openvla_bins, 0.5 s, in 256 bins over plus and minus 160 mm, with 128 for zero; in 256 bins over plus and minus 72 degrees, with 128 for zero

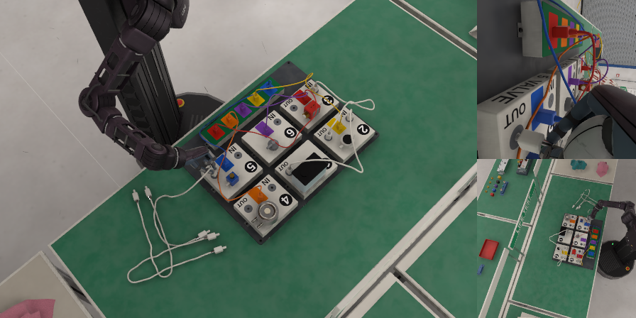R -81 32 1554, 64 64 42, 54 -77 35, 0, tips 13 32 104, 14 47 104, 5 37 61, -9 34 54, -18 33 49. Base. Camera 1486, -5 -44 -90

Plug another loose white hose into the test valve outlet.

127 131 133 128 128 128 0 130 142 118 131 114 118 128 128 125 128 128 126 128 128 126 128 128 128
